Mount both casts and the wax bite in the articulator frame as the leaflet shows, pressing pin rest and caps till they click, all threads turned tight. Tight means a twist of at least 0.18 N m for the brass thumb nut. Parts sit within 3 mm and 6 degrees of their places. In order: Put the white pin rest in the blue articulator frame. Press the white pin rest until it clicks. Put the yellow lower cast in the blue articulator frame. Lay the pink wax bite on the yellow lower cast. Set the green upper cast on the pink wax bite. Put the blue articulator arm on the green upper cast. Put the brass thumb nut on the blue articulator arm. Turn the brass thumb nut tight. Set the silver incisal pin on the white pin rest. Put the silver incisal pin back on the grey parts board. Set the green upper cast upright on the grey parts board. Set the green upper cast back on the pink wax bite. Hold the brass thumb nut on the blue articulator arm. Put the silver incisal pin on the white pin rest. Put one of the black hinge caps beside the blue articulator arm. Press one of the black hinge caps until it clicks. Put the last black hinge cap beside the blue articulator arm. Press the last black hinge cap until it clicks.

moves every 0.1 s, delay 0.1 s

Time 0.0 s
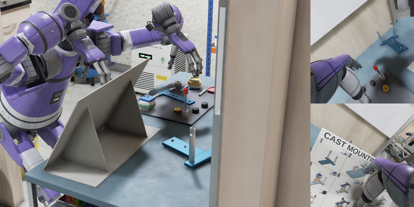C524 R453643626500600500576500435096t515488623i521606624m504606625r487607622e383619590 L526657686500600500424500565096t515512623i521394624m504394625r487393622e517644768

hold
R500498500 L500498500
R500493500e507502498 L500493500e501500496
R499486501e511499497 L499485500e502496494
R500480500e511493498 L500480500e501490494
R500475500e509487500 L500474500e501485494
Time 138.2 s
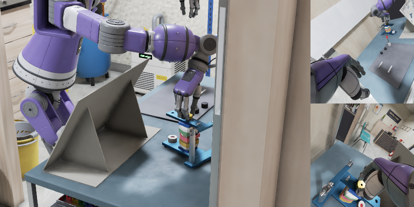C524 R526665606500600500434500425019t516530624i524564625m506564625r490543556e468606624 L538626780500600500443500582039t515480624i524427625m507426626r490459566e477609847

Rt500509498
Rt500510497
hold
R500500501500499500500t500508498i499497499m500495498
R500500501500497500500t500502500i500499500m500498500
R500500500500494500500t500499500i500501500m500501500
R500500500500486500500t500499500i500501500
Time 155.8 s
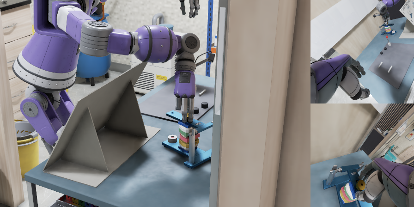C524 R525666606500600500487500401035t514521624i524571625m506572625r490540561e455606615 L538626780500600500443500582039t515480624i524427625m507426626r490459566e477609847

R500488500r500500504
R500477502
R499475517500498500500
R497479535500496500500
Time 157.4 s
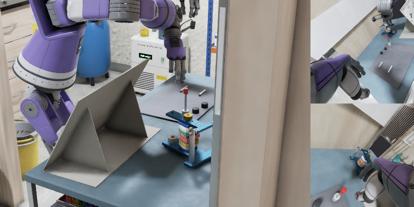C524 R521655667500600499510499401036t514521624i524572625m506573625r490540566e478585635 L538626780500600500443500582039t515480624i524427625m507426626r490459566e477609847

Re500498501
hold
R501501500t501502500i500498500m500497500
R507507501t501503500i500499500m500498499
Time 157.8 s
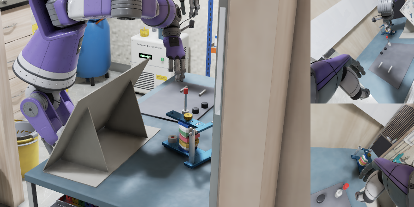C524 R521655668500600500510500401036t514521624i524572625m506572625r490540566e478584635 L538626780500600500443500582039t515480624i524427625m507426626r490459566e477609847

R513516501t502517497i499492499m500492498r500500498
R517524501t500502500i500498500m500498500r500500501
R517527501t501513497i499493499m500493498r500500499
R511525501t499494502i500502501m500502501r500500501
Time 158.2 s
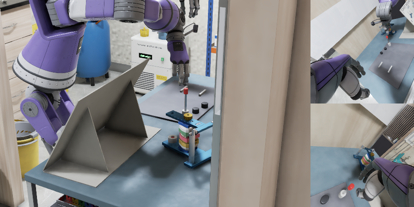C524 R525661668500600500510500401020t516531623i523567625m506567624r490540565e481587637 L538626780500600500443500582039t515480624i524427625m507426626r490459566e477609847

R505520500
R502511500t499492502
hold
hold
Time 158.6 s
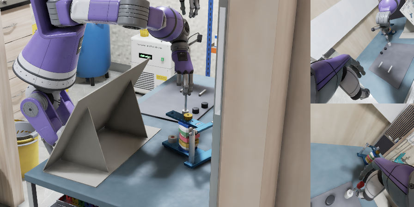C524 R528669668500600500510500401028t515526625i523568626m506568625r490540566e483593639 L538626780500600500443500582039t515480624i524427625m507426626r490459566e477609847

hold
Rt500506500i500494500m500495500
hold
Rt500506500i500494500m500495500
Rt500505500i500494500m500495500
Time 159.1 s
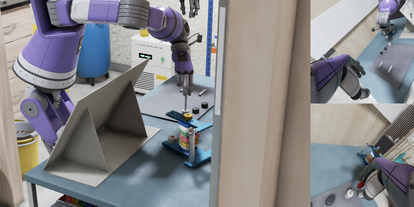C524 R528669668500600500510500401019t515530625i523564626m506564625r490540566e483592639 L538626780500600500443500582039t515480624i524427625m507426626r490459566e477609847

Rt500504500m500495500
Rt501510497i500494498m500495498r500500499
Rt502522492i498489496m499490496r500500497
Rt502519493m499492496
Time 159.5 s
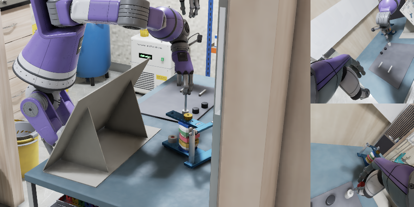C524 R528669668500600500510500401009t515535624i524558625m506560625r490540565e483592639 L538626780500600500443500582039t515480624i524427625m507426626r490459566e477609847

R500496500m500491497r500500497
R500488500t502516494i499491497m500492497r500500497
R500481500t501510497i500494498m500495498
R499478500t501508497i500495498m500497498r500500497e497486499
